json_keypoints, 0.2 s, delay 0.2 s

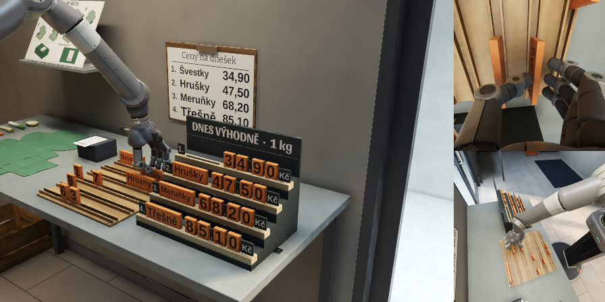R 685 -3 926, 17 4 -98, 96 24 17, 20, tips 0 -7 172, 30 39 178, 0 37 178, -30 37 178. Camera -56 -1275 1517, 61 71 -34, 76 -65 0
{"arm": {"points": [664.5, -8.0, 1043.9, 665.7, -7.7, 922.3, 704.0, 1.8, 929.3], "thumb": [0.0, -6.7, 172.5], "index": [30.3, 38.8, 177.8], "middle": [0.0, 36.6, 178.0], "ring": [-30.3, 37.2, 178.5]}}

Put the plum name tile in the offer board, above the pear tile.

{"arm": {"points": [664.2, -8.4, 1031.5, 665.5, -8.1, 909.8, 704.1, 1.5, 917.0], "thumb": [0.0, -6.8, 172.4], "index": [30.3, 38.3, 178.4], "middle": [0.0, 36.7, 177.9], "ring": [-30.3, 36.9, 178.4]}}
